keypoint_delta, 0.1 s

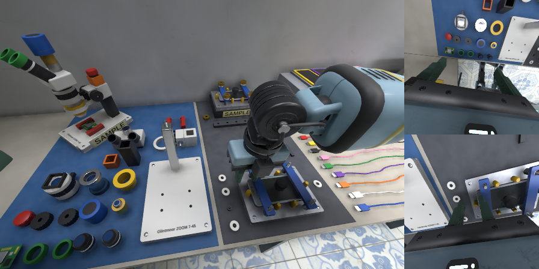R 112 350 196, -1 100 0, 99 1 13, 32. L -305 147 103, -1 100 1, 100 1 3, 110. Base. Camera 411, 0 71 71, 100 0 0

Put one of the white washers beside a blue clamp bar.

R463509520501499500501499501 L499500500 B500500500
